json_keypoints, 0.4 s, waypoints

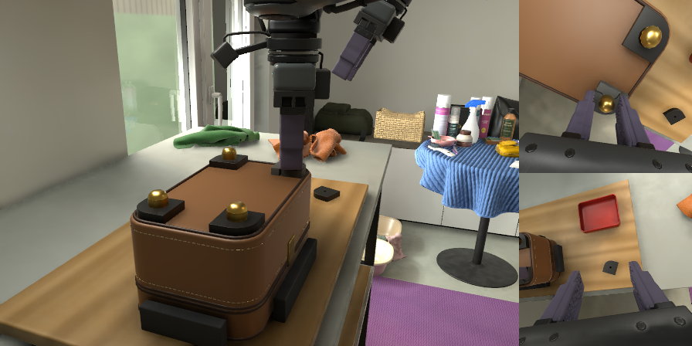R 365 -196 248, 47 7 -88, -10 -99 -13, 63. L 422 43 157, 0 0 -100, 19 -98 0, 31. Base. Camera 342 583 319, 21 -92 -33, -97 -22 0
{"right": {"points": [308.6, -204.0, 353.4, 368.9, -154.8, 253.0, 360.5, -236.7, 242.2]}, "left": {"points": [422.1, 42.5, 276.5, 426.5, 17.7, 156.4, 416.7, 68.1, 156.6]}, "base": [0.0, 0.0, 0.000]}

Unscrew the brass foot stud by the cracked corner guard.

{"right": {"points": [308.6, -204.0, 353.5, 368.9, -154.7, 253.2, 360.5, -236.6, 242.3]}, "left": {"points": [421.6, 42.5, 277.4, 405.1, 23.5, 157.3, 438.1, 62.7, 157.5]}, "base": [-0.1, -0.1, 0.000]}
